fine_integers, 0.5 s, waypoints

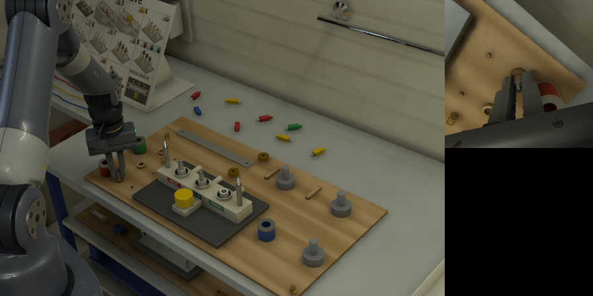R 415 299 795, 0 1 -100, -89 45 0, 11. Base. Camera -160 -925 1768, 48 66 -57, 78 -62 -7
41476,29871,79515,-16425,26713,104,1103,0,0,0

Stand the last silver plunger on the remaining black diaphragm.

41997,28744,82690,-16381,26712,131,884,91,-6,0
